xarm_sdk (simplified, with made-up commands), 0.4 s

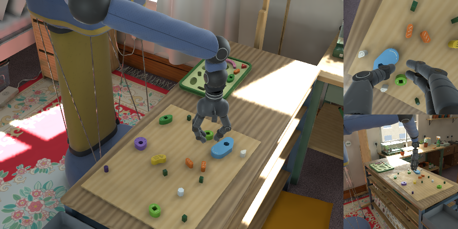R 815 -252 80, -1 0 -100, -83 -56 1, 26, tips 0 -25 177, 15 23 178, -15 24 178. Base. Camera 1455 -1329 1185, -47 62 -63, 79 61 1
arm.set_servo_cartesian([815.3, -251.7, 79.8, 179.7, 0.0, -56.0])
arm.set_gripper_position(143)
arm.move_thumb(0.0, -24.9, 176.9)
arm.move_index(15.2, 22.9, 177.9)
arm.move_middle(-15.2, 23.5, 178.3)
base.move(0.0, 0.0, 0.0)

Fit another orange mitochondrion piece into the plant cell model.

arm.set_servo_cartesian([846.6, -324.8, 77.8, 179.7, -0.3, -60.2])
arm.set_gripper_position(144)
arm.move_thumb(0.0, -25.0, 176.8)
arm.move_index(15.2, 23.2, 178.0)
arm.move_middle(-15.2, 23.8, 178.3)
base.move(0.0, -0.1, 0.0)
